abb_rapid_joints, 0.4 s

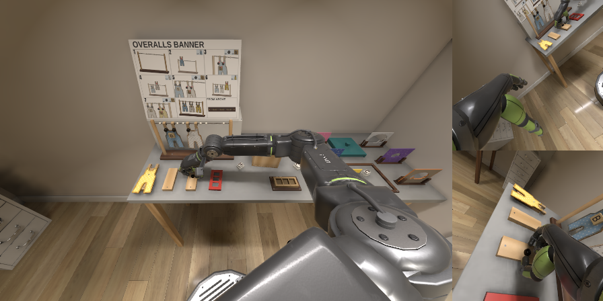R joints 66 43 -82 97 65 -46 11, 515 -109 12, 0 0 -100, 69 72 0, 14, tips 17 26 106, 18 67 107, 6 43 74, -9 40 66, -21 39 60. L joints 137 107 -108 104 106 -89 -32, 328 483 239, 0 -1 -100, -81 58 -1, 96, tips 15 12 123, 21 -106 124, 4 -106 125, -13 -107 122, -28 -104 102. Torso joints 439. Base. Head -30 44. Camera 93 -39 562, 62 -36 -69, -49 -87 0
T_ROB_R: MoveAbsJ [65.7,42.6,-82.4,96.6,65.0,-46.4,10.8], vmax, fine, tool0;
T_ROB_R: g_MoveTo 13.8;
T_ROB_R: Set_thumb [17.5,26.2,106.4];
T_ROB_R: Set_index [17.6,66.9,107.4];
T_ROB_R: Set_middle [6.2,43.2,74.0];
T_ROB_R: Set_ring [-9.5,40.2,66.0];
T_ROB_R: Set_little [-21.1,39.4,59.5];
T_ROB_L: MoveAbsJ [136.9,106.6,-107.6,104.2,106.1,-88.7,-31.8], vmax, fine, tool0;
T_ROB_L: g_MoveTo 96.0;
T_ROB_L: Set_thumb [15.0,12.0,123.1];
T_ROB_L: Set_index [21.1,-105.6,124.2];
T_ROB_L: Set_middle [4.0,-106.2,125.3];
T_ROB_L: Set_ring [-12.5,-106.9,121.5];
T_ROB_L: Set_little [-28.1,-104.4,102.2];
Set_torso [439.0];
Set_base [0.0,0.0,0.0];
Set_head [-29.6,44.0];

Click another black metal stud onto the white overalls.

T_ROB_R: MoveAbsJ [65.8,43.0,-82.3,97.4,64.8,-46.9,11.3], vmax, fine, tool0;
T_ROB_R: g_MoveTo 6.9;
T_ROB_R: Set_thumb [17.5,31.2,106.4];
T_ROB_R: Set_index [17.5,61.9,107.4];
T_ROB_R: Set_middle [6.2,43.6,73.3];
T_ROB_R: Set_ring [-9.5,40.3,65.4];
T_ROB_R: Set_little [-21.3,39.6,58.8];
Set_base [0.2,-0.1,0.0];
